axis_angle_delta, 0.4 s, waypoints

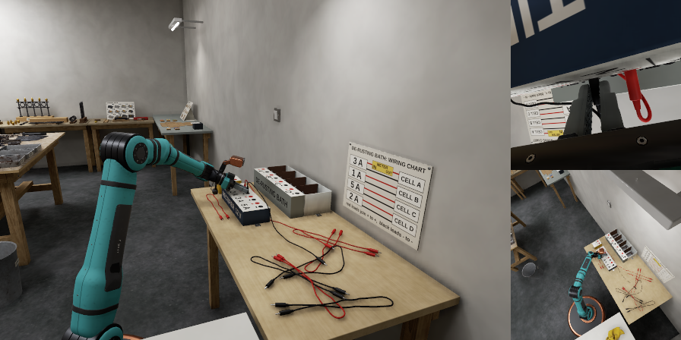R 806 356 89, 77 -47 -42, 52 86 0, 11. Camera 77 -890 619, 51 81 -28, 85 -53 1

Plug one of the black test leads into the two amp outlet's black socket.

position: -1.1 0.6 0.3; rotation: -0.02 -1.00 0.01 0.4; gripper: 2.4
